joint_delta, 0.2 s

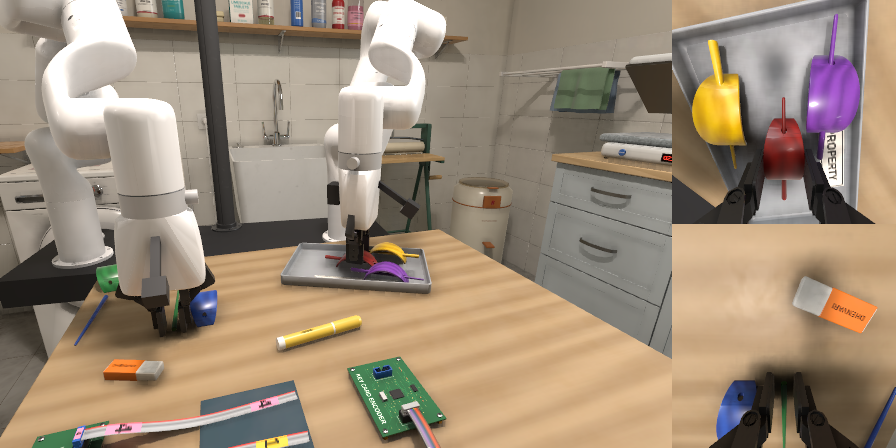R joints 50 27 -19 107 11 48 18, 525 -33 27, 0 0 -100, 12 -99 0, 20. L joints -113 26 121 152 -31 48 94, 389 273 49, -1 0 -100, 87 -50 -1, 39. Camera 1013 92 309, -93 21 -32, 22 98 0

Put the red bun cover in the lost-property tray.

R500501501501501497500500 L501498498502499495500461
